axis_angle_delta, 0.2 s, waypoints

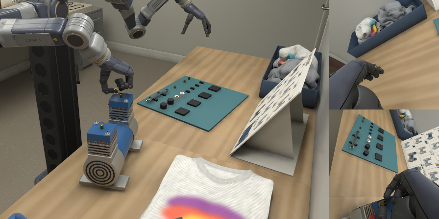R 385 -298 976, -1 0 -100, 50 87 -1, 7, tips 18 31 106, 18 62 108, 7 44 75, -9 41 67, -21 40 60. L 374 447 975, 0 0 -100, -97 -26 0, 96, tips 15 12 123, 21 -106 124, 4 -106 125, -13 -107 122, -28 -104 102. Base. Camera 857 -1070 1425, -33 81 -49, 91 40 5

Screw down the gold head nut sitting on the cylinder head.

right position: 0.0 0.0 0.0; gripper: 0.2; thumb: 0.0 0.5 0.0; index: 0.1 -0.5 0.0; middle: -0.1 -0.1 0.0; ring: 0.0 -0.1 -0.1; little: 0.0 -0.1 0.0
left position: 0.0 0.0 0.0
base: 0.0 0.0 0.0
